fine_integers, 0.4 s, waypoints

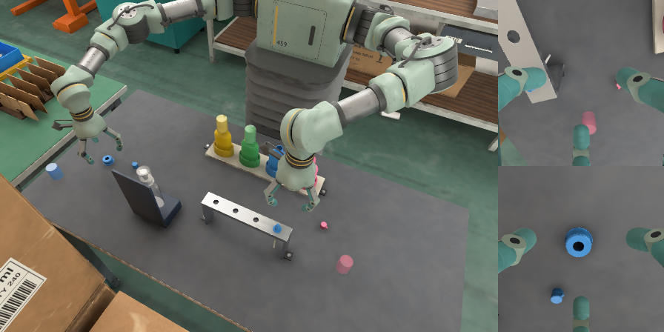R 600 -458 65, 0 0 -100, -100 -8 0, 90, tips 0 -53 147, 46 26 147, -46 27 147. L 573 184 190, -1 0 -100, -97 -26 1, 71, tips 0 44 146, 38 -22 147, -38 -22 146. Base. Camera 1012 274 861, -56 -26 -79, -44 90 1
59956,-45755,6508,23017,-21317,-18,9037,0,-5322,14690,4623,2646,14669,-4590,2662,14691,57314,18447,18979,24845,-19094,-86,7120,0,4384,14628,3761,-2209,14663,-3760,-2154,14614,0,0,0

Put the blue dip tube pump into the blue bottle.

59926,-45789,6516,23012,-21315,-9,9050,0,-5334,14707,4583,2638,14668,-4627,2672,14692,63682,18496,18649,27309,-15573,17,7123,0,4451,14601,3754,-2303,14649,-3724,-2239,14615,-10,8,-1
